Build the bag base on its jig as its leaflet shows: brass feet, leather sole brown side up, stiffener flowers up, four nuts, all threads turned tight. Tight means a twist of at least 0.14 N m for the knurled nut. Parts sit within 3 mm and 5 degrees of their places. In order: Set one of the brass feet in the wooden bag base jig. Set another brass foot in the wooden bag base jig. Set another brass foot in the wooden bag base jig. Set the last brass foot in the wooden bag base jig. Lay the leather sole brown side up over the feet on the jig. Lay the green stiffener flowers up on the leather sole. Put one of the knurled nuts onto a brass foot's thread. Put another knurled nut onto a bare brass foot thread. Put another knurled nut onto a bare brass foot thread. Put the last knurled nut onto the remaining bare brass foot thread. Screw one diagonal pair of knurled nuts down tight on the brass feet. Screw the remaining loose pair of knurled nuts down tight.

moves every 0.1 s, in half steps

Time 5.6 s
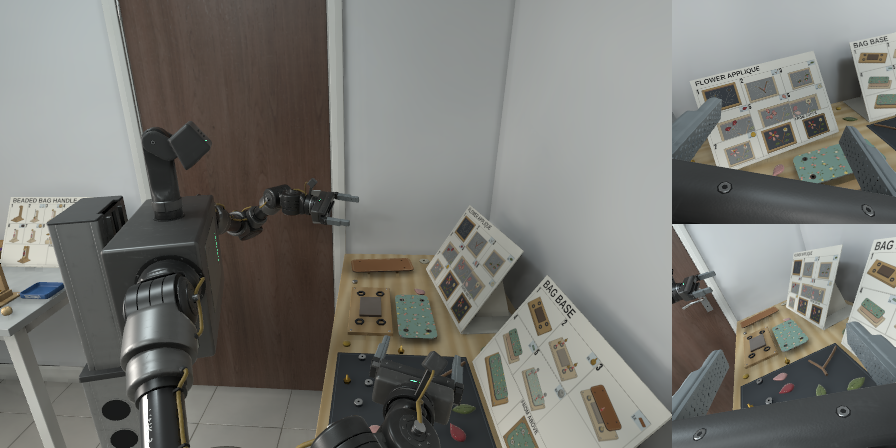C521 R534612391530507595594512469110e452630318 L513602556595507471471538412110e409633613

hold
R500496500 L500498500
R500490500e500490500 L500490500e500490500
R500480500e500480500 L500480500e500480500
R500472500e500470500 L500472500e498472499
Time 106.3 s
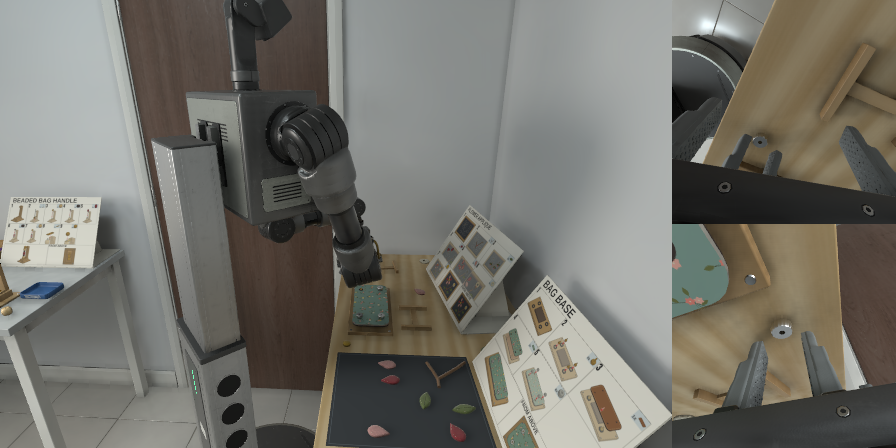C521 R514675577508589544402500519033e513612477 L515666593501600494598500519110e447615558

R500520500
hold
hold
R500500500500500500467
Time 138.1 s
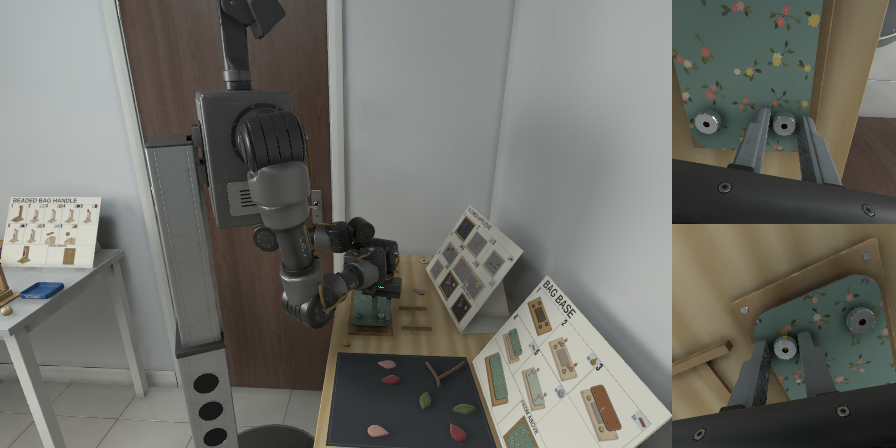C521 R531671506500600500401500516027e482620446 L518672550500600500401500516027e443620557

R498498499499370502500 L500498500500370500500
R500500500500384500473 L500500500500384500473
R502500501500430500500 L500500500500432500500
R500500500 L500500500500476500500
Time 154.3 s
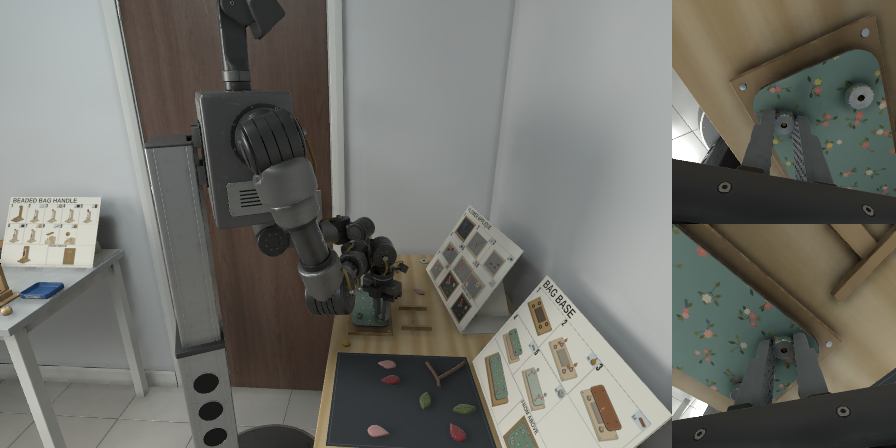C521 R531672506500600500574500433019e494617449 L518672550500600500575500433018e446620543

R501504498500502500510 L500504500500504500510
R501504498500502500508 L500504500500502500509
hold
R500502500 L500504500500502500500
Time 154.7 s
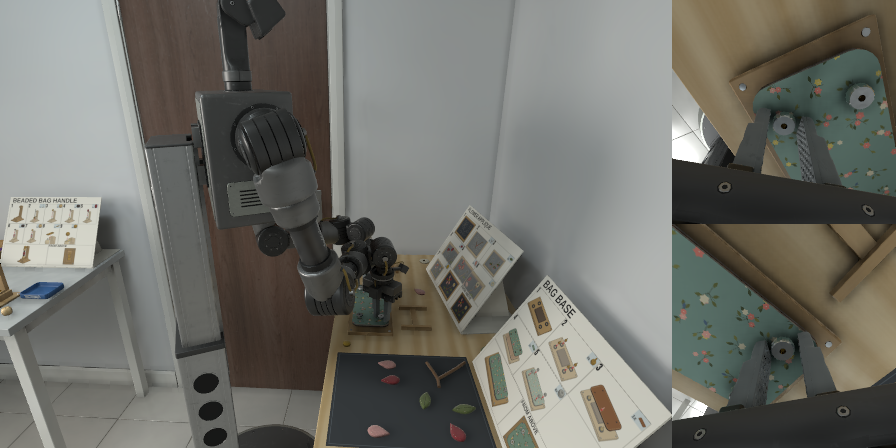C521 R531672506500600500574500433027e494617449 L518672550500600500574500433027e446620543

R500500500500500500500 L500500500500500500500
R500494500500486500500 L500492500500486500500
R499486502500466500500 L500486500500466500500
R497476500500440500500 L503476500500440500500
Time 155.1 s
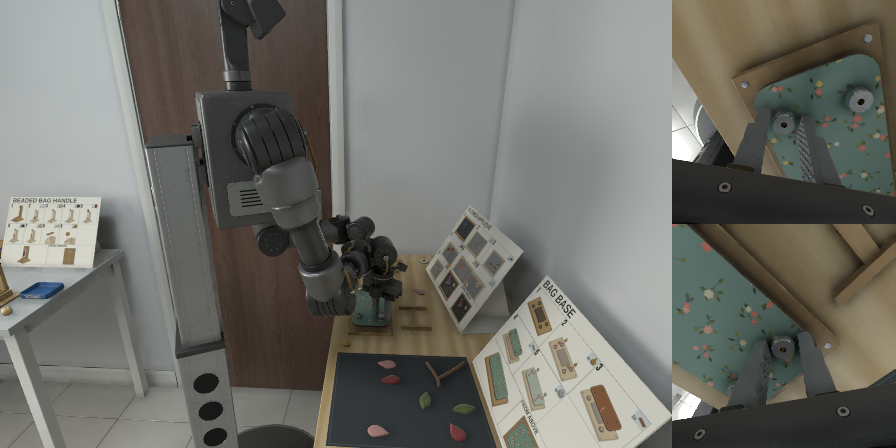C521 R531671506500600500578500438027e495617448 L518671550500600500578500438027e445620542

R493472499500420500500 L507474498500420500500
R479478501500402500500 L522480497500402500500
R462490503500390500500 L537492496500390500500
R452498506500386500500 L547498496500386500500
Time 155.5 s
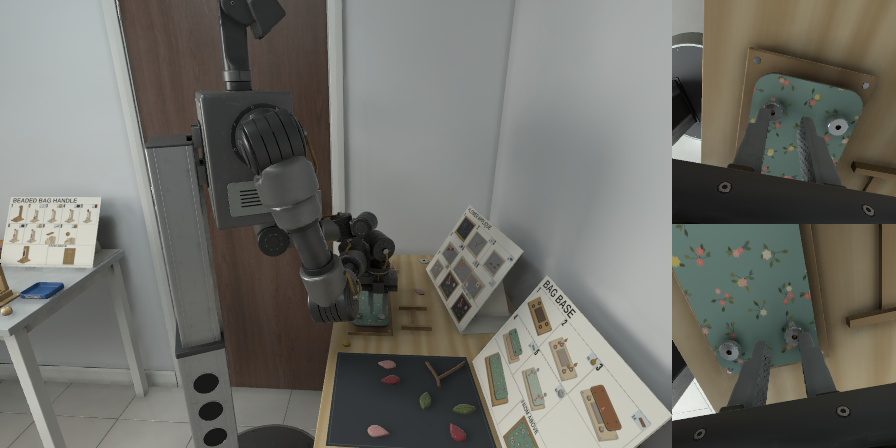C521 R527667506500600500600500501027e495618443 L522667549500600500600500501027e447620544

R451502504500384500500 L548498497500384500500
R451500504499384502500 L549498496500384500500
R452502503500386503500 L547502496500386500500
R465510503502394501500 L535510497500394500500
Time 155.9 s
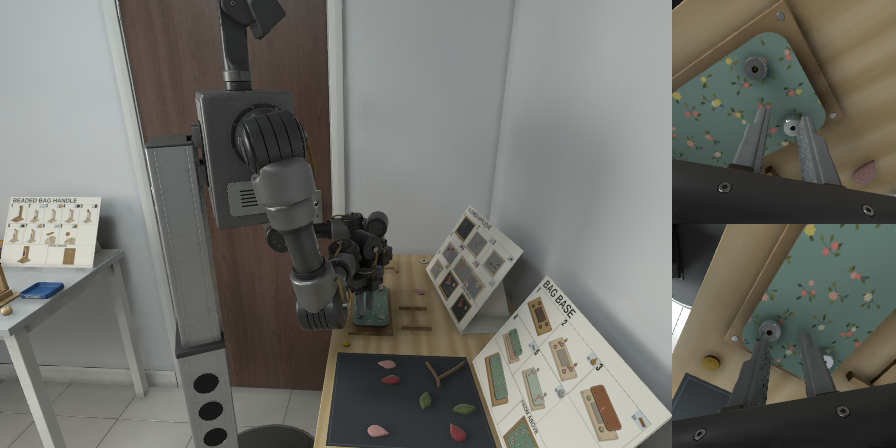C521 R517667507500600499568500573027e489620439 L532667548500600500569500573027e455618549

R480520502502408501500 L521520499500406500500
R490522503500426500500 L508522499501426498500
R496520502500448500500 L503518500501448498500
R500512500500472500500 L498510499500472500500
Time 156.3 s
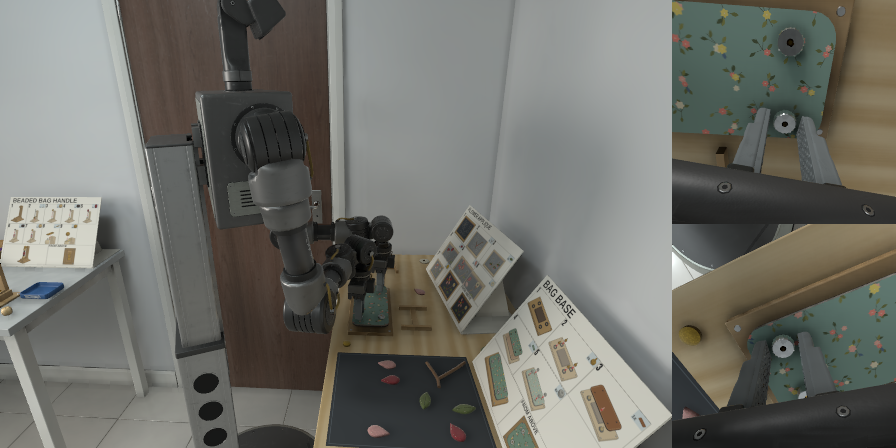C521 R514671508500600500522500598027e483621439 L534671548500600500522500598027e457617550

hold
hold
L500502500
hold
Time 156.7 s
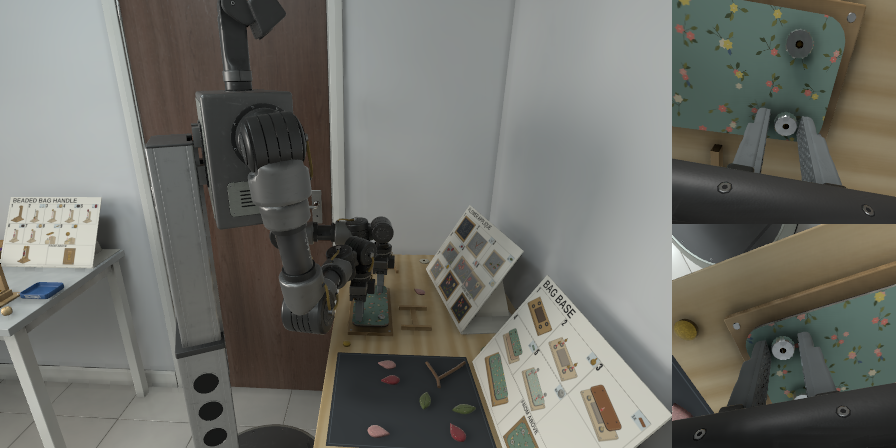C521 R514671508500600500517500599027e482621439 L534671548500600500517500599027e457617550

hold
R500500497500498500500 L499498502500498500500
R500500497500496500473 L499498502500496500473
L499500502
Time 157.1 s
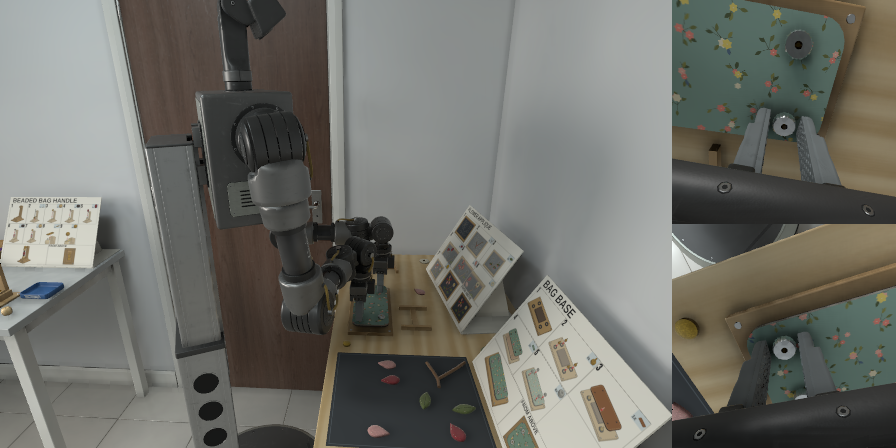C521 R514671507500600500516500599027e482621438 L534671548500600500516500599020e457617550

hold
hold
hold
hold
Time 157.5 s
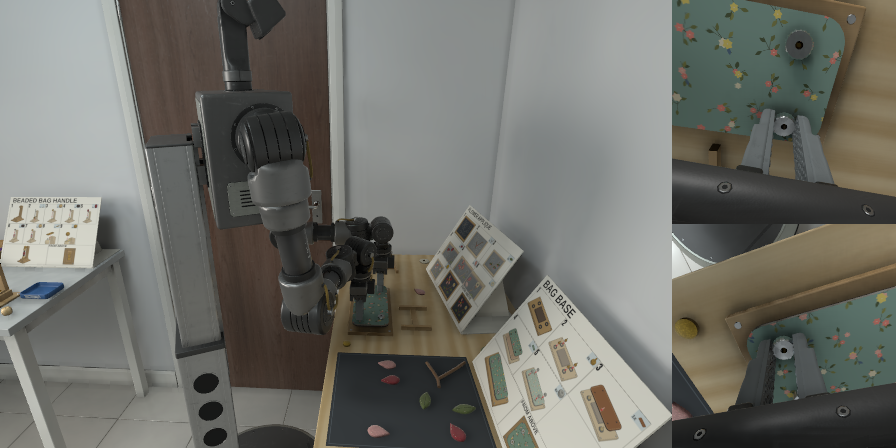C521 R514671507500600500516500599018e482621438 L534671548500600500515500599018e457617550

R500500500500508500500 L500500500500508500500
R500500500500548500500 L500500500500550500500
R500500500500594500500 L500502500500594500500
R500502500500622500500 L500502500500622500500
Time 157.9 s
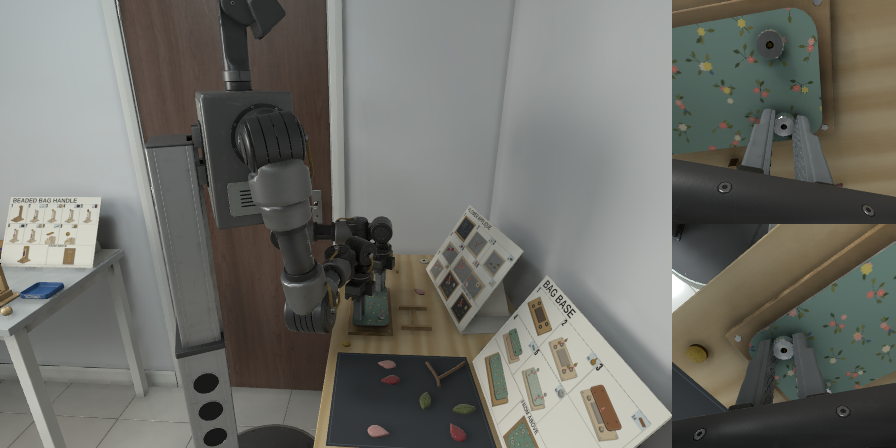C521 R514671507500600500555500584018e483621439 L534671548500600500555500584018e457617550

R500500500500628500500 L500502500500628500500
R500500500500626500500 L500502500500626500500
R502502501500628500500 L500502500500628500500
R502502501500628500500 L500502500500628500500
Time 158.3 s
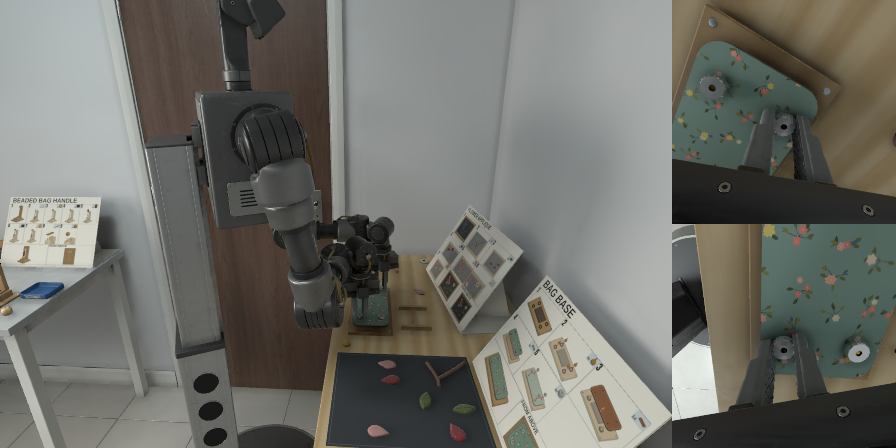C521 R514671507499600500599501511018e488620441 L534671548500600500599500511018e458617550

R502502501498626499500 L500502500500626500500
R502502501498628499500e521494512 L500502500499628502500
R502502501500620500500 L500502500499620502500
R502502501501578498500 L500502500500578500500
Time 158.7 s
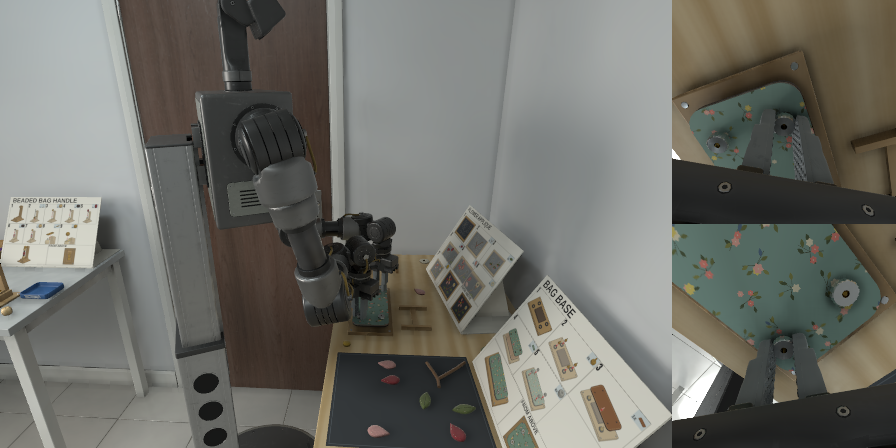C521 R514671507499600500574501433018e492619443 L534671548500600500574500433018e463615550

hold
R502500501498506499500
R503500500500500500500
hold
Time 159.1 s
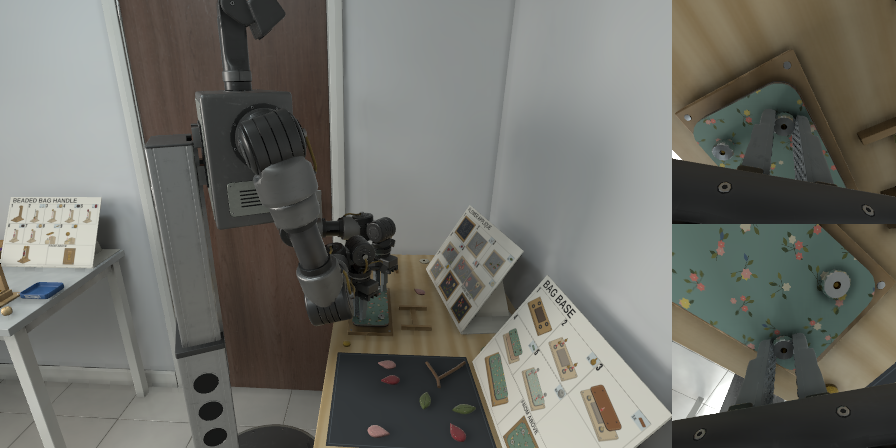C521 R514671507499600500570500428018e494618444 L534671548500600500570500429018e463615550

L500502500500500500500
hold
R502502501498498499510 L500502500500500500510
R502502501498498499509 L500502500499498502509
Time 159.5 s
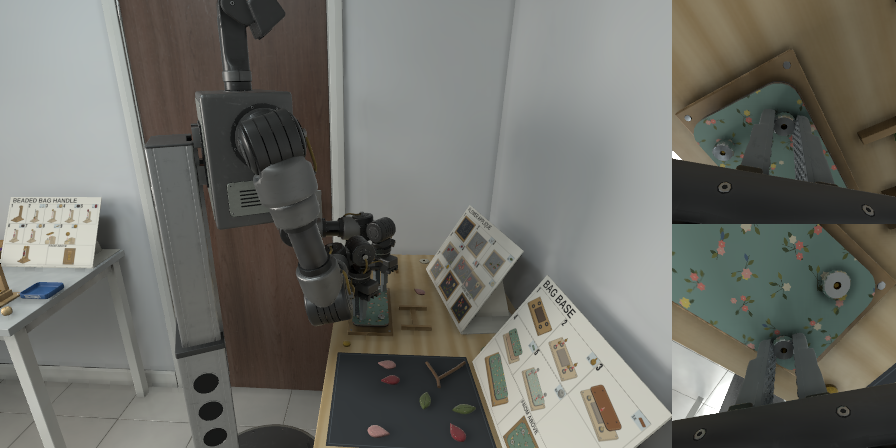C521 R514671507500600500570500429018e493618444 L534671548500600500570500428026e463615550

hold
hold
R500500500
hold
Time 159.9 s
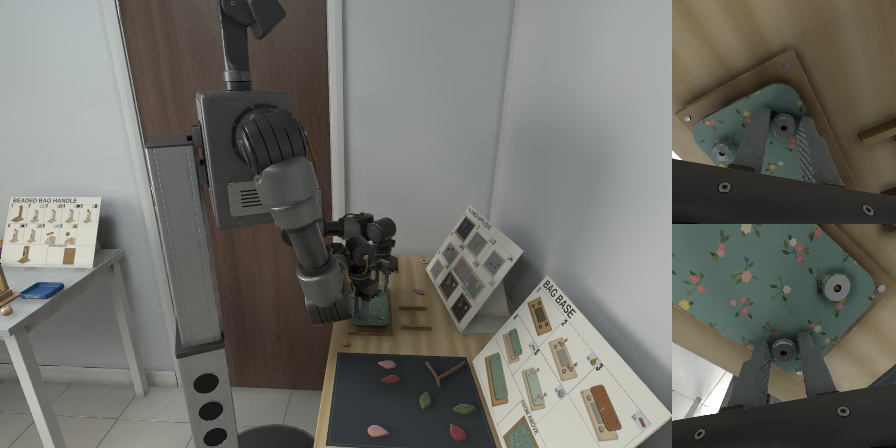C521 R514672508500600499570500429027e493618444 L534672548500600500570500429027e463615550

R498498499500474500500 L500498500501474498500
R500500500500426500500 L500498500501426498500
R500500500502388501500 L499500502500388500500
R500500500502374501500 L500500500500372500500
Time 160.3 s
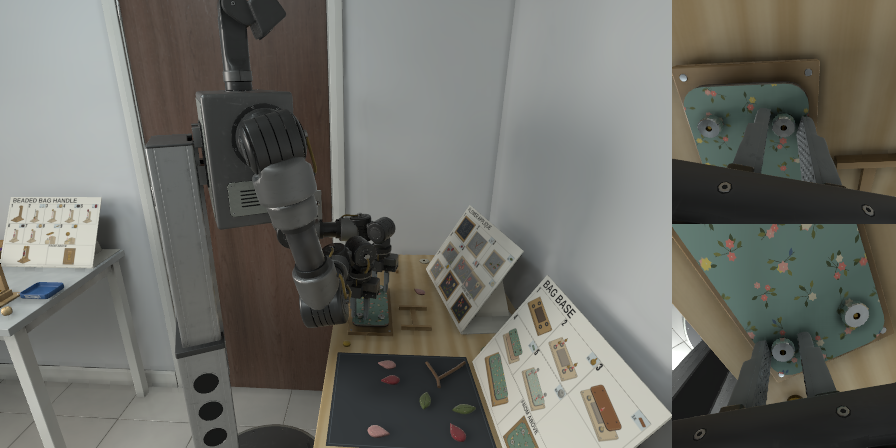C521 R514671508499600500597500475027e491619442 L534671549500600500597500475027e461616550

R498500499500372500500 L498500499500372500500
R500500500501370498500 L498500499500370500500
R500500500502370501500 L500500500500372500500
R500500500502372501500 L500500500500372500500
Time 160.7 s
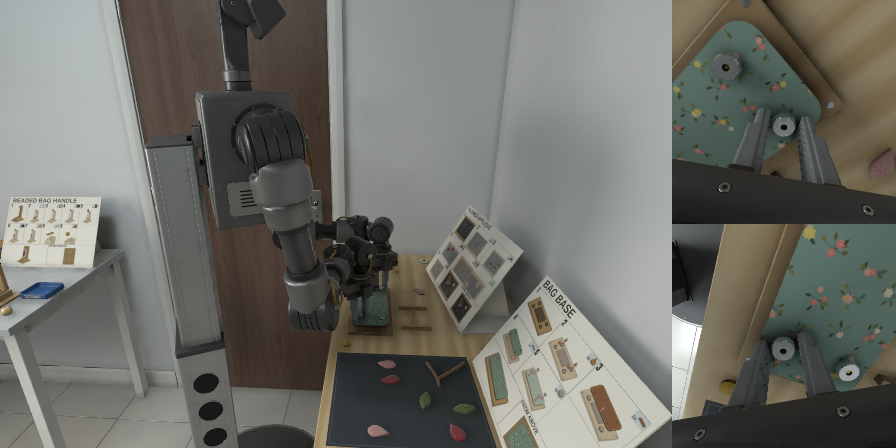C521 R514671508500600500580500560027e485620440 L534671548500600500580500560027e458617550

R500498500500370500500 L500500500500372500500
R498500499500370500500 L499500502500370500500
R500500500500372500500 L500500500500372500500
R500500500502372501500 L500500500500370500500
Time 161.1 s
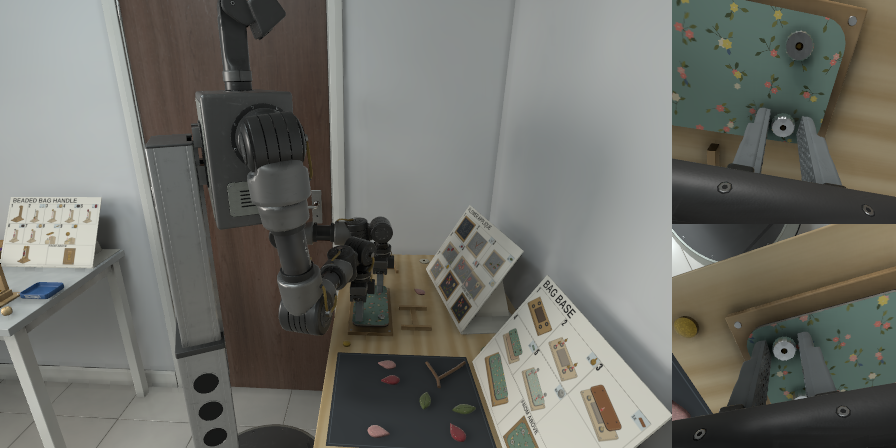C521 R514671507500600500503500600027e481621439 L534671548500600500503500600027e456617550

R502498501500370500500 L501500498502370501500
R500500500500372500500 L500500500502372501500
R500500500500372500500 L500500500500372500500
R500500500500370500500 L499500502500370500500
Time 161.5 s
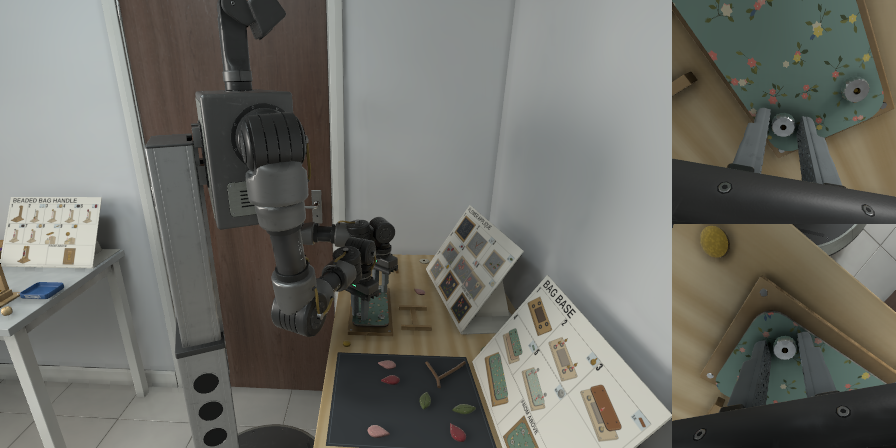C521 R514671507500600500424500565027e477621439 L534672548500600500424500564027e458617551

R500500500500370500500 L500498500500370500500
R498500499500370500500 L500498500500370500500
R500500500500372500500 L500500500500372500500
R500500500500372500500 L500500500502372501500e532488495
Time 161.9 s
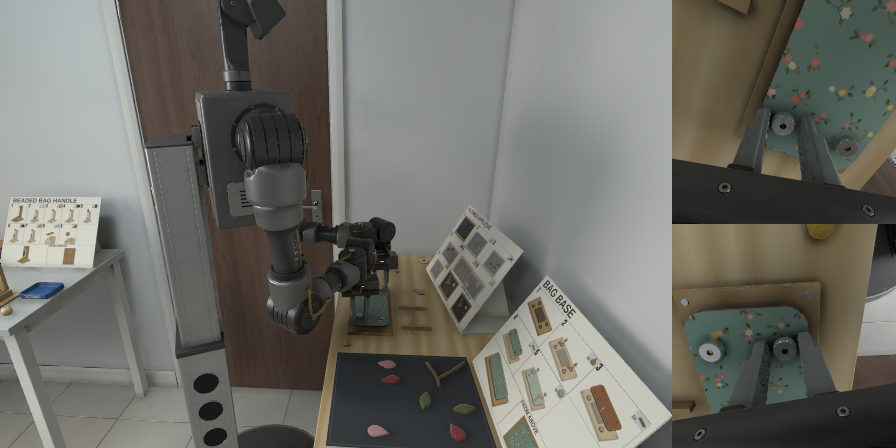C521 R514671507500600500400500491027e474621442 L534671548500600499400500491027e461616551

R500500500499372502500 L501500498502372501500
R500500500499370502500 L501500498500370500500
R500500500500398500473 L500500500500398500473e514494496
R500500500500444500500 L499498502502446501500
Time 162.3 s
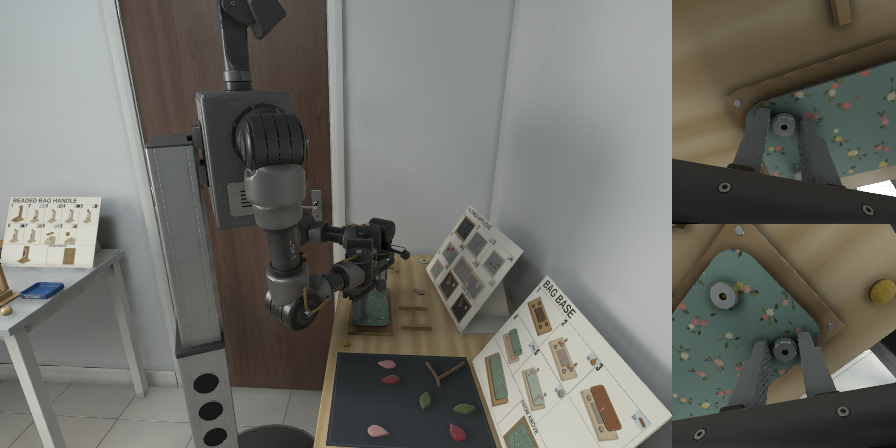C521 R514671507500600500444500417027e472621446 L534671548500600500444500417027e466613549

L499498502502484501500
hold
L500500500
hold
R500498500500528500500 L500500500500528500500
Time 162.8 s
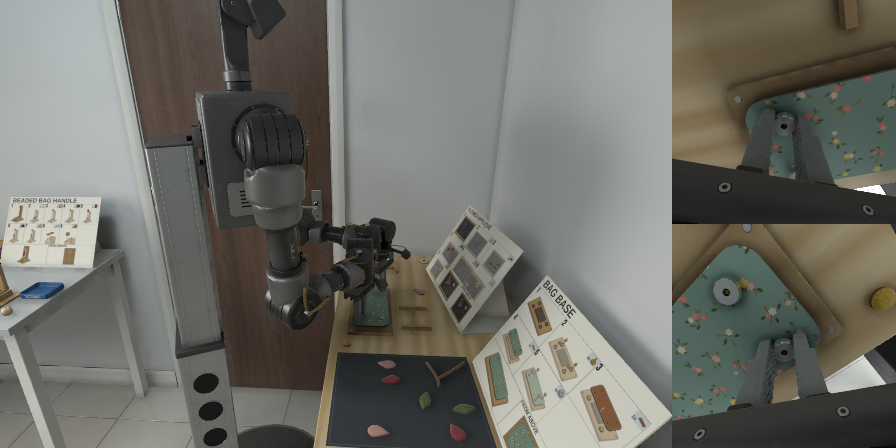C521 R514671507500600500446499416019e472620447 L534671548500600500446500416019e466613550

R500500500501574498500 L500500500500576500500
R500500500501612498500 L500500500500614500500
R499500502500628500500 L500500500498628499500
R499500502500628500500 L500500500498628499500
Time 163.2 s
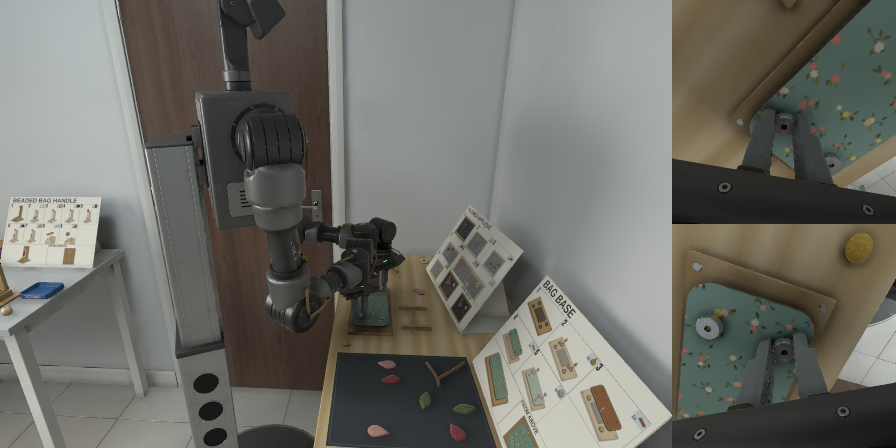C521 R514671507500600500410500455019e473621443 L534671548500600500410500456018e462615551

R500500503500630500500 L500500500500630500500
R501500498500628500500 L500500500500628500500
R503500500500630500500 L500500500500630500500
R502500501500628497500 L500500500500628500500
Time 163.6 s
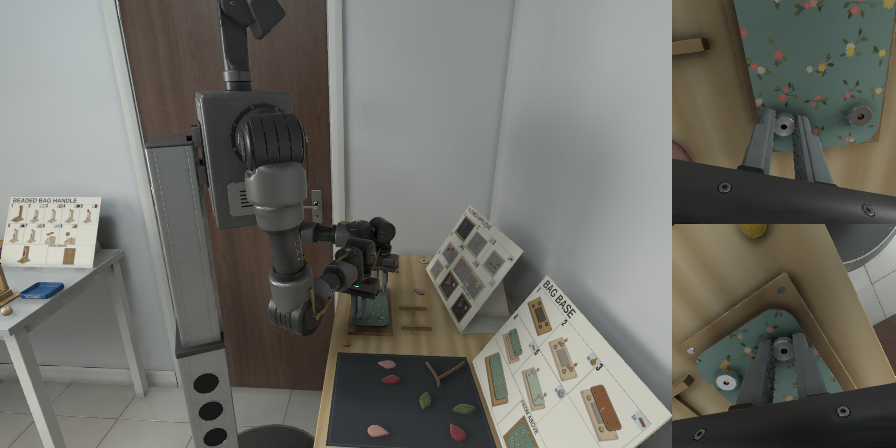C521 R514671507499600500415499552018e476621440 L534671548500600500415500552018e458617551

R502500501498630499500 L500500500500630500500
R501500498501628498500 L500500500499628502500
R501500498501630498500 L500500500499630502500
R501500498500630500500 L500500500500630500500
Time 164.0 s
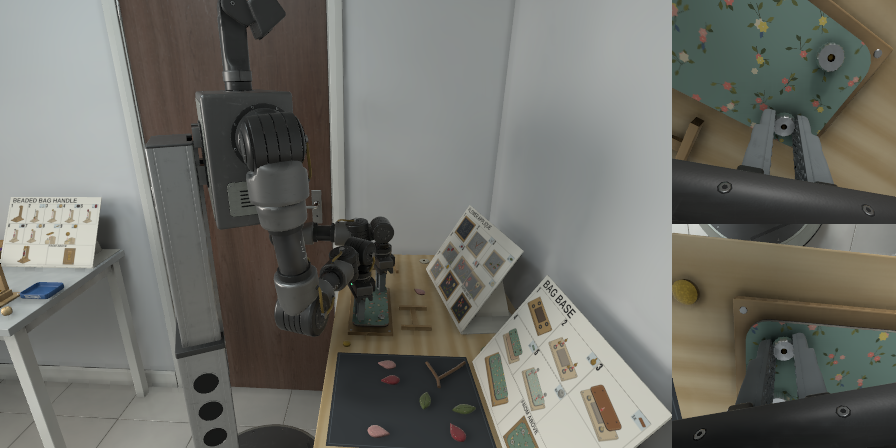C521 R514671508500600500488500599018e479621438 L534671548500600500488500599018e457617550

R503500500500630500500 L500500500500628500500
R501500498498628499500 L500500500500628500500
R500500500498628499500 L499500502500628500500
R500500500500628500500 L499500502500628500500
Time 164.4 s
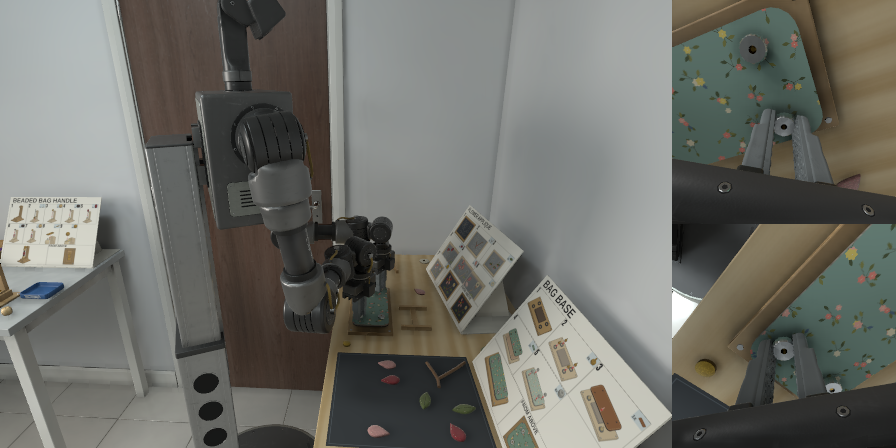C521 R514672508500600500570500572018e484621439 L534671548500600500570500572018e457617550

R501500498500630500500 L499500502500630500500
R500500500500628500500 L500500500503628500500
R500500500498628499500 L500500500503628500500
R500500500498628499500 L500500500500628500500
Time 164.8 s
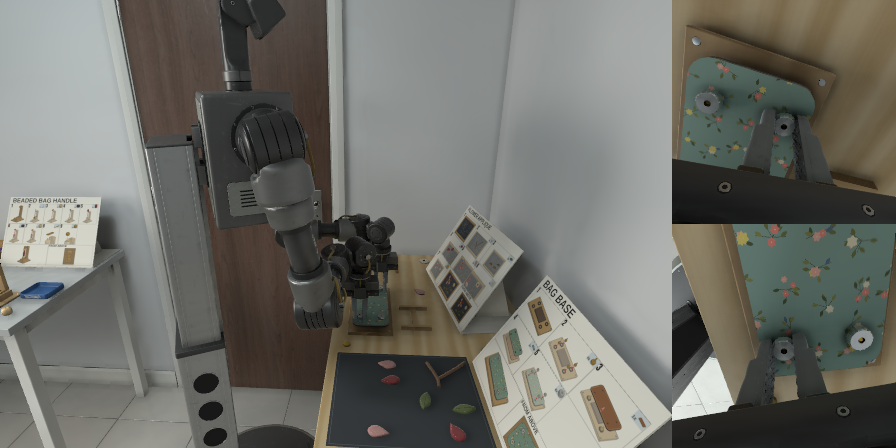C521 R514672507500600500599500489018e489620441 L534671548500600500599500489018e460616550

R500500500500628500500 L499500502499628502500
R500500500500604500500 L499500502500604500500
R500500500500554500500 L500500500500554500500
R500500500500516500500
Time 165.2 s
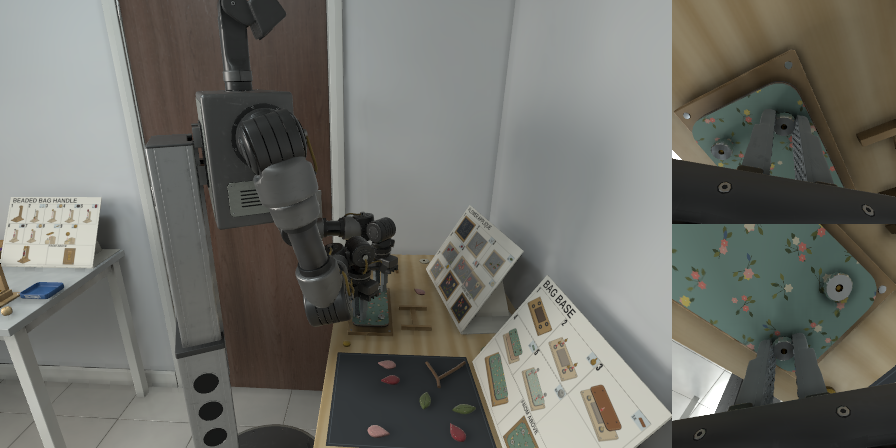C521 R514672507500600500571500429018e493618443 L534671548500600500570500429018e464614550

hold
hold
R500500500500500500510 L500500500500500500510
R500500500500500500509 L500500500500500500509
